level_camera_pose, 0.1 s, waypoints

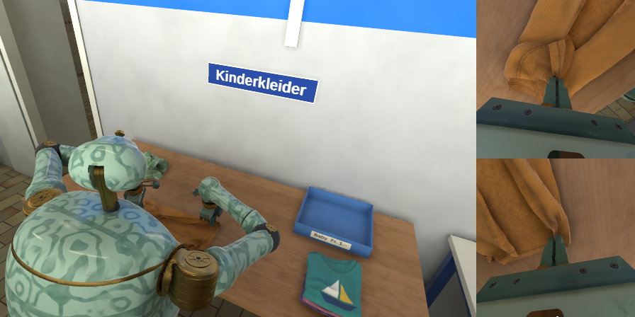R -56 830 854, 6 99 14, 41 -15 90, 3. L -364 813 889, 6 99 12, 6 11 -99, 3. Base. Camera 1665, 3 51 86, 100 -6 0
R486707464506599514541485590003 L409703472506599512506511401003 B500500500

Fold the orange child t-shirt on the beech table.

R486708463506599515541484590002 L409706472506599512510512401000
